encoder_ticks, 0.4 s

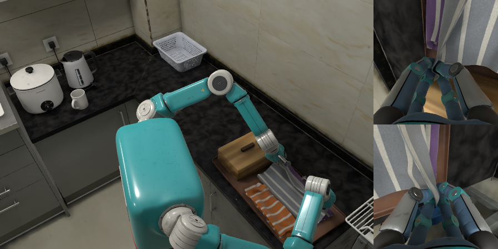R joints 60 38 -39 86 50 -82 76, 626 -195 83, 45 13 -88, 78 -54 32, 0, tips 0 -3 123, 7 0 125, 0 8 128, -4 0 127. L joints 123 20 -126 87 -84 48 -31, 557 65 88, 45 15 -88, -41 -84 -35, 0, tips 0 4 123, 8 0 126, 0 -6 124, -5 0 127. Torso joints 332. Base. Camera -28 -786 1259, 15 71 -69, 96 -27 -7
2734,2481,1599,3022,2619,1117,2917,0,0,-3,123,7,0,125,0,8,128,-4,0,127,3448,2271,610,3039,1087,2593,1697,0,0,4,123,8,0,126,0,-6,124,-5,0,127,332,0,0,2048

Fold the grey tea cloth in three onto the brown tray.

2736,2479,1598,3012,2621,1122,2906,0,0,30,90,-37,0,71,0,-45,65,49,0,65,3444,2271,611,3034,1090,2594,1690,0,0,-31,91,-39,0,69,0,36,72,44,0,67,332,0,0,2048
